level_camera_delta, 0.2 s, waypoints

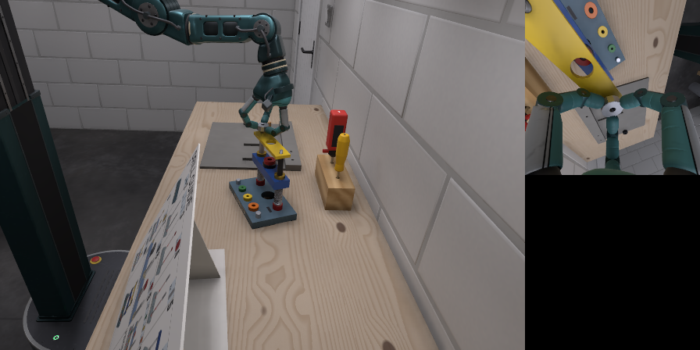R 10 359 852, -22 96 19, -73 -29 62, 26, tips 0 -22 135, 18 10 136, -18 11 135. Base. Camera 547, 2 51 86, 100 -4 0

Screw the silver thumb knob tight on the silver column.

R501500501500558500485t500505498i492495496m507495497 B500500500
